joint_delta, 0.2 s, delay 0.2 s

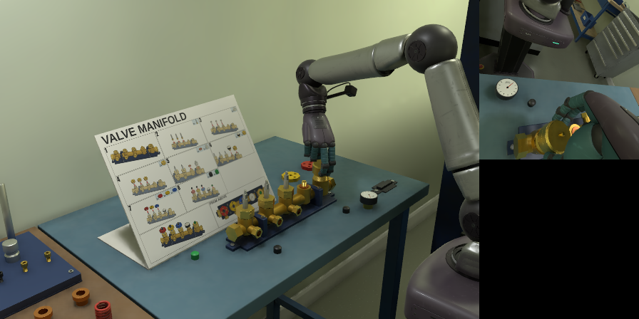R joints 14 33 6 75 12 98 -151, 497 -48 102, 9 -7 -99, -78 61 -11, 42, tips 14 16 124, 24 73 125, 6 73 125, -10 43 56, -22 42 51. Torso joints 603. Base. Camera -217 966 632, 65 -65 -38, -71 -70 -1

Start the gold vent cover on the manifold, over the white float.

R501505500506499490497485t501509499i499496499m500494498r500499500l501500500
